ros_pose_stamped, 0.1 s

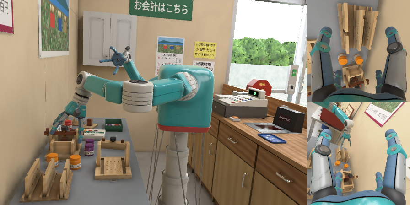R 391 -157 1278, 21 98 -7, 97 -22 -12, 126, tips 0 -73 123, 72 0 123, 0 72 123, -72 0 123. L 483 356 1010, 35 7 -93, 45 86 23, 126, tips 0 73 123, 73 0 123, 0 -73 123, -73 0 123. Base. Camera 163 1329 1332, -1 -98 -19, -100 0 6
right_pose: {position: {x: 0.3906, y: -0.1571, z: 1.2777}, orientation: {x: -0.596, y: -0.424, z: -0.502, w: 0.461}}
right_gripper: {position: 0.1261}
right_thumb: {thumb_x: 0.0000, thumb_y: -0.0726, thumb_z: 0.1232}
right_index: {index_x: 0.0724, index_y: 0.0000, index_z: 0.1233}
right_middle: {middle_x: 0.0000, middle_y: 0.0724, middle_z: 0.1233}
right_ring: {ring_x: -0.0724, ring_y: 0.0000, ring_z: 0.1233}
left_pose: {position: {x: 0.4827, y: 0.3562, z: 1.0100}, orientation: {x: 0.251, y: 0.951, z: 0.078, w: 0.164}}
left_gripper: {position: 0.1261}
left_thumb: {thumb_x: 0.0000, thumb_y: 0.0727, thumb_z: 0.1231}
left_index: {index_x: 0.0728, index_y: 0.0000, index_z: 0.1231}
left_middle: {middle_x: 0.0000, middle_y: -0.0728, middle_z: 0.1231}
left_ring: {ring_x: -0.0728, ring_y: 0.0000, ring_z: 0.1231}
base: {forward: 0.0000, left: 0.0000, turn_left: 0.000}

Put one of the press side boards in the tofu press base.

right_pose: {position: {x: 0.3912, y: -0.1569, z: 1.2775}, orientation: {x: -0.596, y: -0.424, z: -0.502, w: 0.462}}
left_pose: {position: {x: 0.4827, y: 0.3565, z: 1.0099}, orientation: {x: 0.251, y: 0.951, z: 0.078, w: 0.164}}
base: {forward: 0.0004, left: 0.0033, turn_left: -0.069}
